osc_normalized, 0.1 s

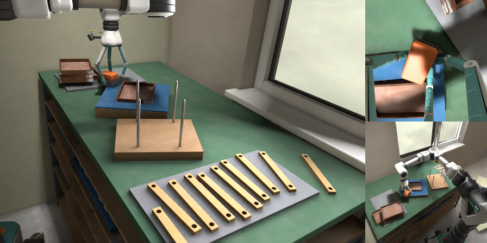R 432 -449 858, -3 -2 -100, 70 -71 -1, 37, tips 0 -45 198, 14 10 197, -3 12 195. Base. Camera -809 -496 1290, 88 -18 -44, -16 -98 8

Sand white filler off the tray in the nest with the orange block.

[-0.131, 0.016, -0.003, 0.000, 0.000, 0.000, 0.75, 0.000, 0.000, 0.000, 0.000, 0.000, 0.000, 0.000, 0.000, 0.000, 0.000, 0.000, 0.000]
